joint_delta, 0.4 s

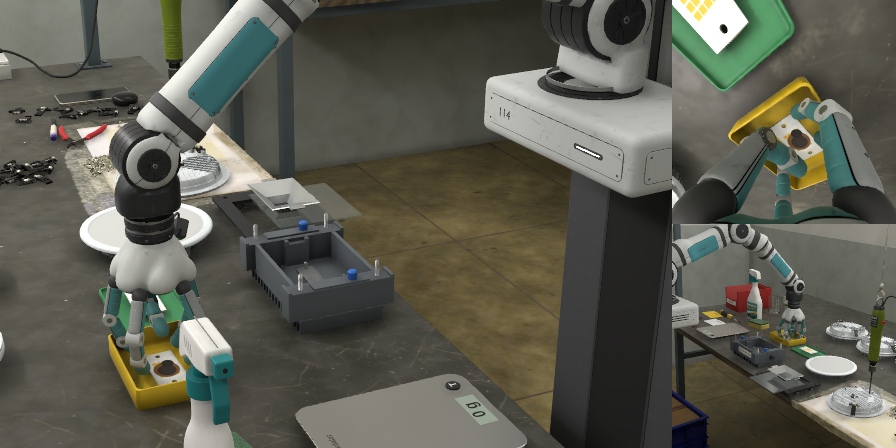R joints 2 60 73 0 46 -88, 707 -17 24, 0 0 -100, 7 100 0, 66, tips 0 26 107, 26 -9 147, 29 39 147, -30 39 148, -26 -8 147. Torso joints 677. Camera 1080 1187 716, -42 -82 -39, -89 46 0

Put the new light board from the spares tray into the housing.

R500497501500502500501t500500500i500500500m500501499r500501499l500500500
